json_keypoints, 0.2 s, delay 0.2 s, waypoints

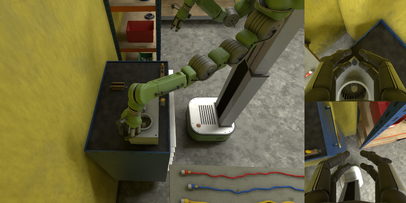R 431 -195 182, 39 -9 -91, -21 -98 1, 24, tips 18 -20 147, 18 20 147, -18 20 146, -18 -20 147. L 696 582 140, 32 28 -91, 70 -71 3, 17, tips 18 16 146, 18 -17 147, -18 -17 146, -18 17 146. Base. Camera 542 920 926, 4 -55 -83, -100 -2 -3
{"right": {"points": [383.4, -183.6, 291.9, 435.3, -173.2, 182.0, 426.2, -216.1, 182.4], "thumb": [18.2, -20.1, 146.8], "index": [18.4, 19.8, 146.9], "middle": [-18.4, 20.1, 146.5], "ring": [-18.4, -19.7, 146.8]}, "left": {"points": [657.2, 548.4, 248.7, 708.5, 568.6, 140.5, 682.7, 594.6, 139.4], "thumb": [18.4, 16.1, 146.4], "index": [18.4, -16.6, 146.6], "middle": [-18.4, -17.2, 146.1], "ring": [-18.4, 17.3, 146.1]}, "base": [0.0, 0.0, 0.000]}

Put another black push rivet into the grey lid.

{"right": {"points": [383.1, -184.7, 291.7, 435.2, -174.5, 182.0, 426.2, -216.2, 182.2], "index": [18.4, 19.7, 146.9], "middle": [-18.4, 19.6, 146.7], "ring": [-18.4, -19.6, 146.8]}, "left": {"points": [657.6, 548.5, 250.9, 703.5, 573.6, 142.3, 687.7, 589.5, 141.6], "thumb": [18.4, 8.2, 146.4], "index": [18.4, -9.0, 146.7], "middle": [-18.4, -11.5, 146.1], "ring": [-18.4, 11.9, 146.1]}, "base": [0.0, -0.1, -0.001]}
